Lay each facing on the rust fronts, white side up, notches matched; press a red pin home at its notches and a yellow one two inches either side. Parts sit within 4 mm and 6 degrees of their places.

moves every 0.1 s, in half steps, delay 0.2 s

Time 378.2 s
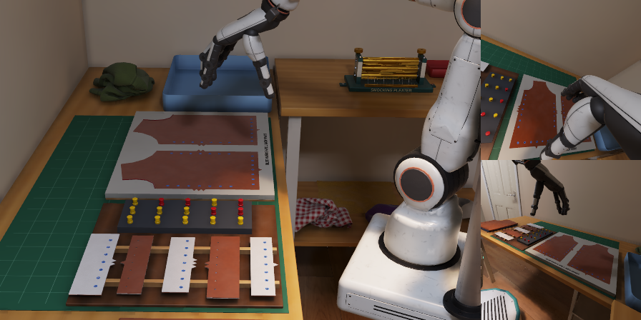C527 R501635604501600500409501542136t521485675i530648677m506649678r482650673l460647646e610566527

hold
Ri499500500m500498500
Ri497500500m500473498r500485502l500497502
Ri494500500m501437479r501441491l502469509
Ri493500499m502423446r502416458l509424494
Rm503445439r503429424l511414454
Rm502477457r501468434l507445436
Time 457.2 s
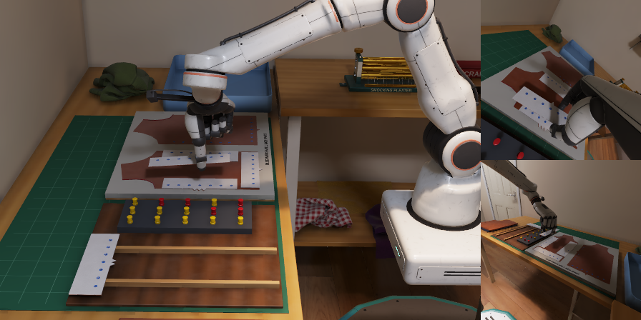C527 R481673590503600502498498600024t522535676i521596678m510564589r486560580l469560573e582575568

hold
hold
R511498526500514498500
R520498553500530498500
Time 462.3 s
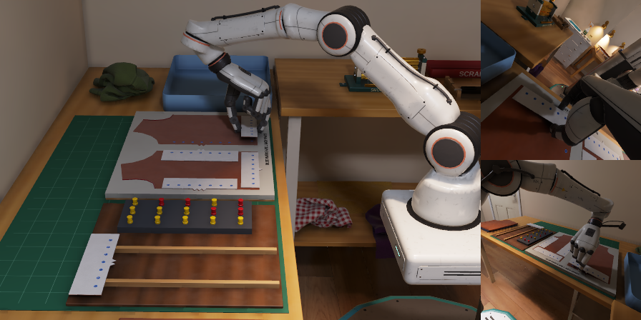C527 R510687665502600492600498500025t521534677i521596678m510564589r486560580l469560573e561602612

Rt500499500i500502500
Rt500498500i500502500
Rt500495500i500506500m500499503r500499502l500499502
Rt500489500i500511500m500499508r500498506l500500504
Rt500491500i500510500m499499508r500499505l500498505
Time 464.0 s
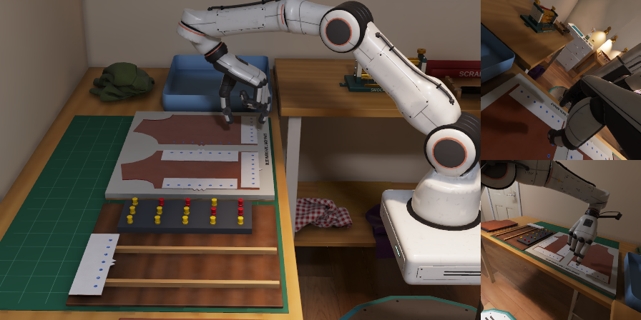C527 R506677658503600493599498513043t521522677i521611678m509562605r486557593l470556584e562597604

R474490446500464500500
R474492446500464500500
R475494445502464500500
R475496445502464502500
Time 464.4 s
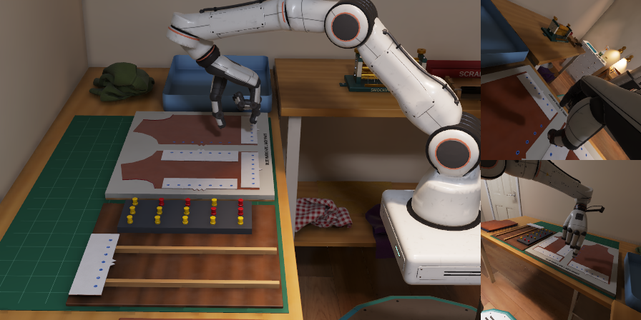C527 R500674647505600494592498540043t521522677i521611678m509562605r486557593l470556584e563591595

R474498446500466502500
R474498448500466500500
R474498446500464502500
R477498445500464502500
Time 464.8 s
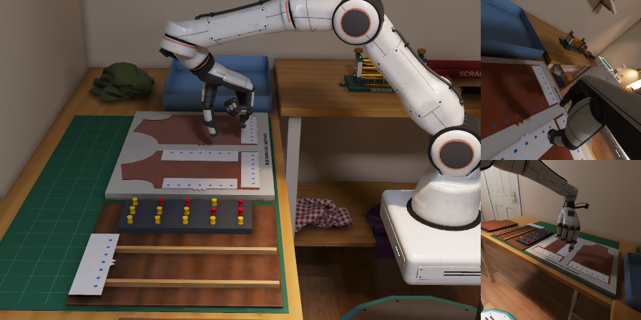C527 R494674635506600496578498563043t521522677i521611678m509562605r486557593l470556584e565587587

R476496447502464502500
R474496446502466502500
R474496446500466502500
R474498446500464502500
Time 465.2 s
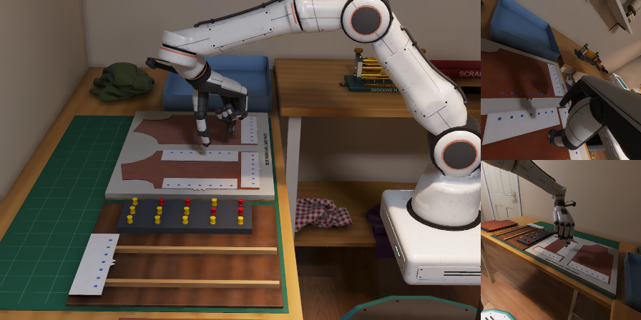C527 R488674623507600499557497582043t521522677i521611678m509562605r486557593l470556584e568584580

R474498446500464502500
R474498446500464502500
R474498446500464502500
R476498447500464502500
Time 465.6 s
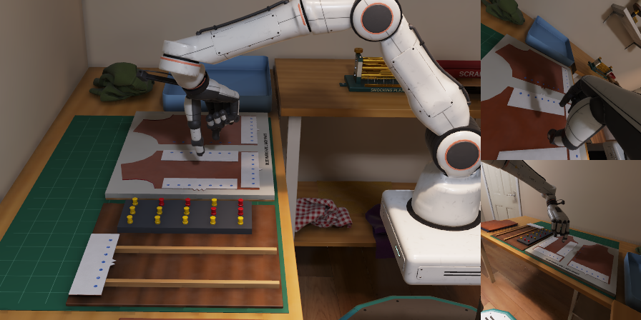C527 R481674611506600500532497595043t521522677i521611678m509562605r486557593l470556584e571582574

R476498447500464502500
R478498453500468504500
R487498472498482504500
R497496490498494502500
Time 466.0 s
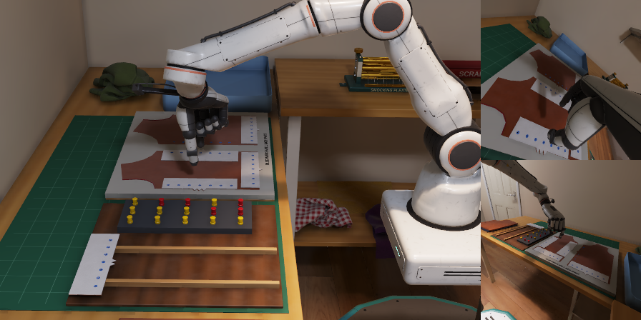C527 R475674600506600503505497600043t521522677i521611678m509562605r486557593l470556584e574580570

hold
R502498502
hold
hold
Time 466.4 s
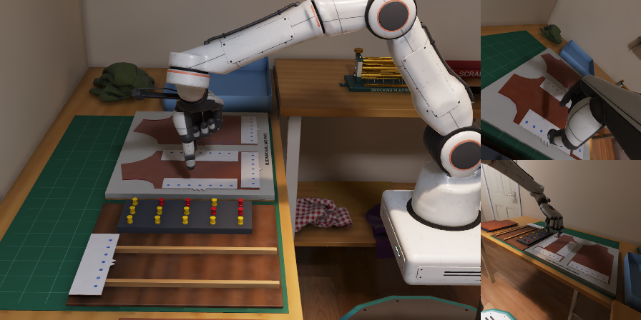C527 R474674597505600502500498600043t521522677i521611678m509562605r486557593l470556584e575579570

R502500504
hold
hold
hold
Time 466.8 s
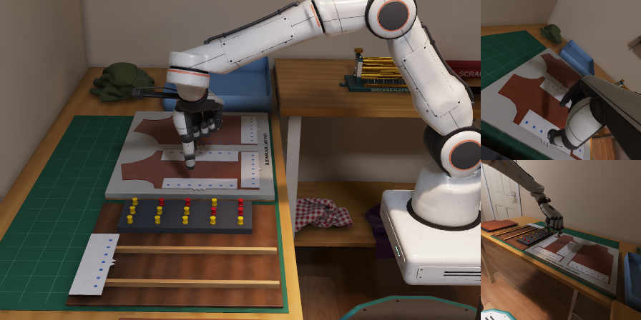C527 R474674598505600502500498600043t521522677i521611678m509562605r486557593l470556584e575579570

R491498479500484500500
R479498455500468502500
R475498445500464502500
R474498446500464502500
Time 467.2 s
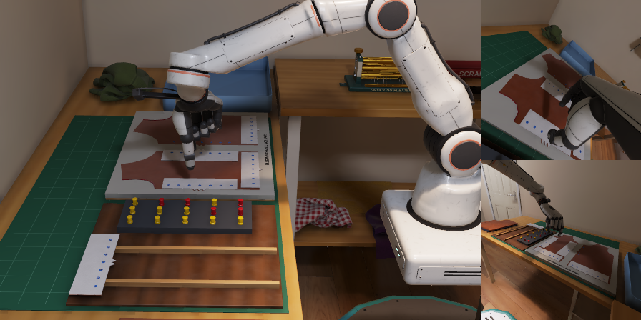C527 R472674594505600502492498600043t521522677i521611678m509562605r486557593l470556584e576579569

R476496449500464502500
R476496447500464502500
R474498446498464502500
R474498446498464502500
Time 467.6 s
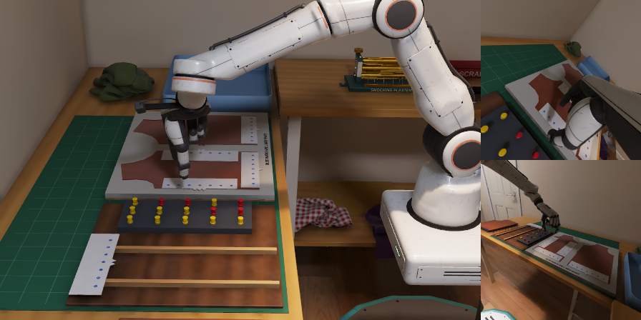C527 R466674583504600504465498594043t521522677i521611678m509562605r486557593l470556584e578578566

R474498446498462504500
R474498446498462504500
R476496449498464504500
R474496448498464502500
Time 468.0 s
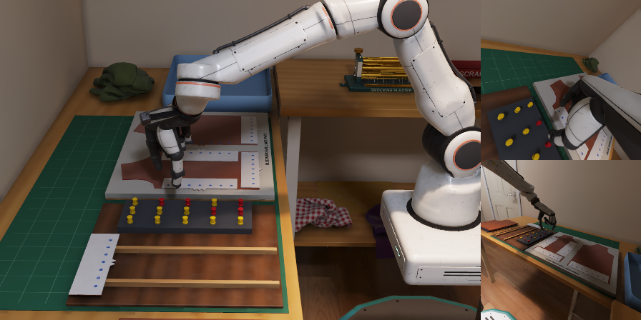C527 R460674571502600504440498580043t521522677i521611678m509562605r486557593l470556584e579577564

R474498446498464502500
R474498448498464504500
R476496449498464504500
R476496449498464502500
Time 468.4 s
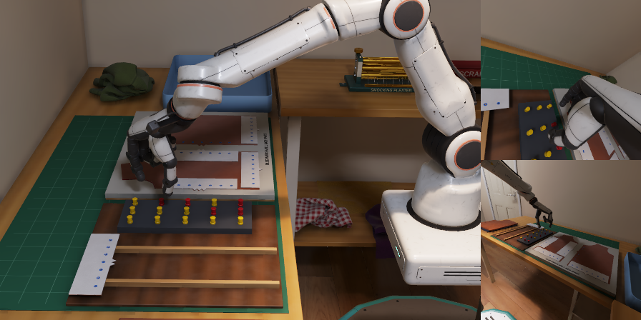C527 R454675559501600504421498561043t521522677i521611678m509562605r486557593l470556584e578578563

R474498446498462502500
R472498448496462502500
R472496448496464502500
R474498450496464502500
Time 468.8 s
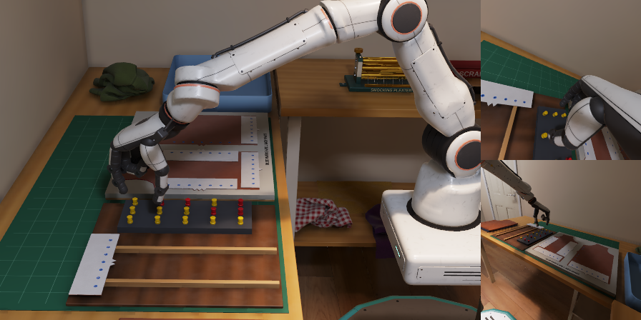C527 R448675547500600503407499536043t521522677i521611678m509562605r486557593l470556584e576579562

R474500448496464503500
R474502446496466503500
R468506436498474502500
R463512427498484502500
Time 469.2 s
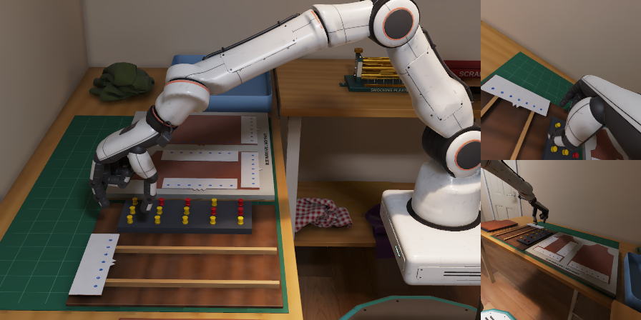C527 R442675536499600502401499510043t521522677i521611678m509562605r486557593l470556584e572582561

R466522431
R472526446
R484532468
R495530491
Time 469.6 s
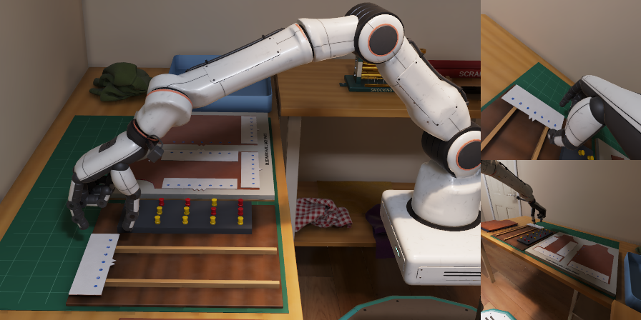C527 R434679521499600501400499500043t521522677i521611678m509562605r486557593l470556584e563591555

R502516500
hold
hold
R502498502
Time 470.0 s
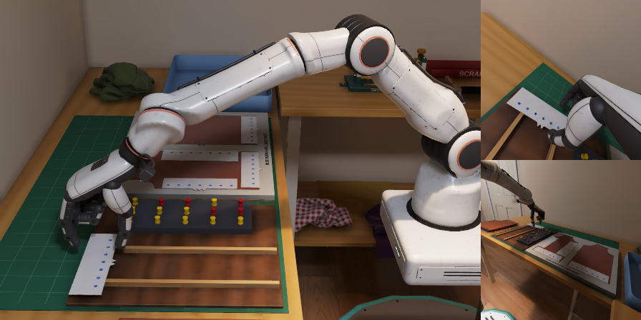C527 R433684518498600501400498500043t521522677i521611678m509562605r486557593l470556584e562592554

hold
R502502502
R502506502
R500510502
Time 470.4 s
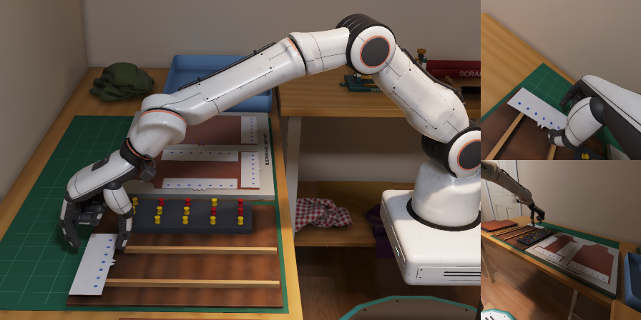C527 R433685518498600500400498500043t521522677i521611678m509562605r486557593l470556584e562592554

R500510502
R502508502
R502508502
R502510502500500498500
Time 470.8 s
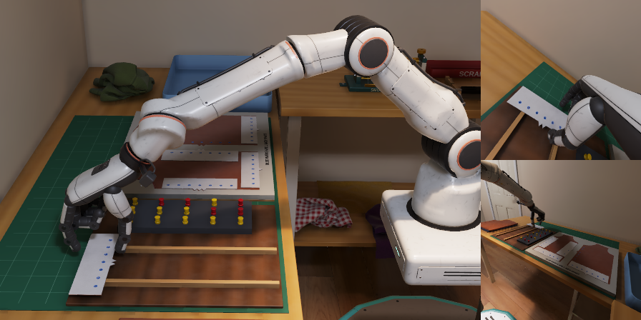C527 R432687518498600500400498500043t521522677i521611678m509562605r486557593l470556584e561593554

R502510500
R502508500
R502504502
R502504502
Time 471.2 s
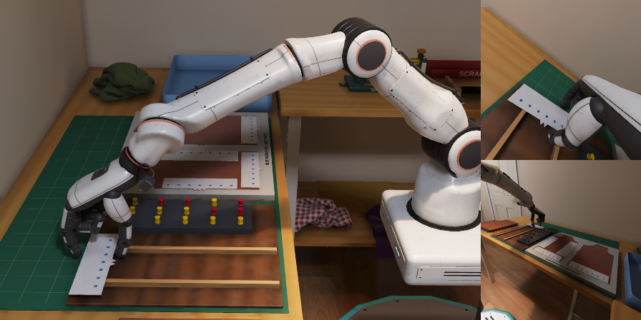C527 R432690518499600501400499500043t521522677i521611678m509562605r486557593l470556584e560594553

R502502502
R502502502
R502498502
hold
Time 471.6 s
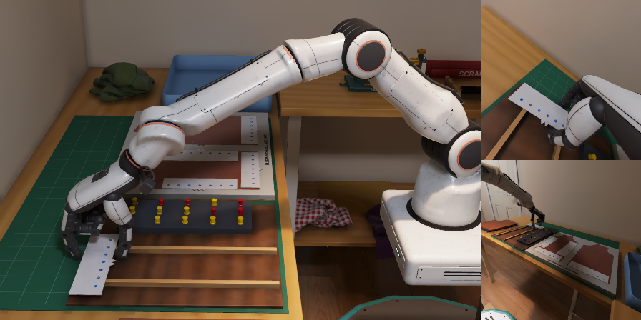C527 R432691518499600501400499500043t521522677i521611678m509562605r486557593l470556584e560594553

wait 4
Rt500503500i500497500
Rt500506500i500494500
hold
Rt500505500i500494500
Rt500505500i500498500
Rt500503499i500496499
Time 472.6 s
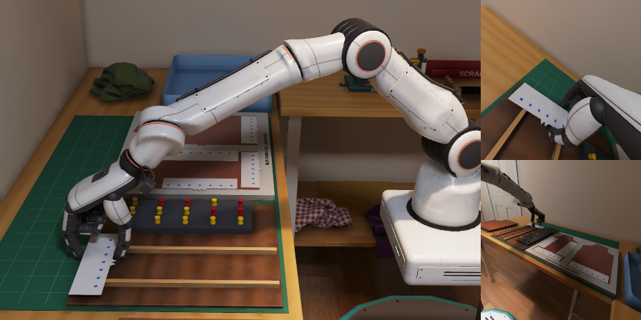C527 R433690518499600501400499500036t521527677i521606678m509562605r486557593l470556584e560594553

Rt500507499i501492499m500500497r500501497l500500498
Rt501509498i501489498m500499495r500500496l501500496
R502496500t501510499r500500496
R502486500t501511499i501490499m500500495r500500496l501501496
R502472502m500500495r499500496l501501496
R505452511500502502500r499500496
